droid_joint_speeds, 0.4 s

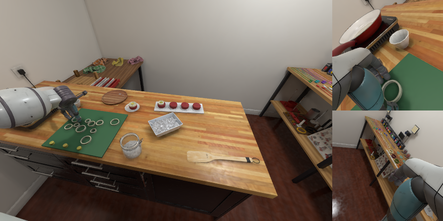R joints 125 102 -82 129 69 -103 65, 422 -584 1307, 0 0 -100, 69 -72 0, 119, tips 21 -14 152, 30 130 154, 6 130 155. L joints 77 78 -82 90 46 -73 98, 619 726 932, 0 -1 -100, -28 -96 1, 58, tips 22 -18 153, 30 -97 155, 6 -97 155. Torso joints 538. Base. Head 12 41. Camera 151 17 1523, 74 15 -66, 20 -98 0

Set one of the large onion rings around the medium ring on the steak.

[0.00, 0.00, 0.00, 0.00, 0.00, 0.00, 0.00, 0.00, 0.000, 0.000, 0.000, 0.000, 0.000, 0.000, 0.000, 0.000, 0.000, -0.01, -0.01, 0.00, -0.01, 0.00, 0.01, 0.00, 0.51, 0.000, 0.000, 0.000, 0.000, 0.000, 0.000, 0.000, 0.000, 0.000, 0.000, 0.000, 0.000, 0.000, 0.00, 0.00]
